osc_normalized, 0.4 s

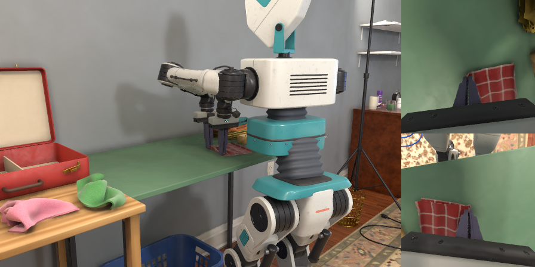R 353 92 15, 9 -2 -100, 1 100 -2, 3. L 480 92 20, -6 -3 -100, -1 -100 3, 4. Base. Camera -975 870 421, 87 -44 -20, -45 -89 0

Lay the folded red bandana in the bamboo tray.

[0.004, -0.042, 0.132, 0.000, 0.000, 0.000, 1.00, 0.004, -0.034, 0.091, 0.012, -0.023, 0.001, 1.00, 0.000, 0.000, 0.000]
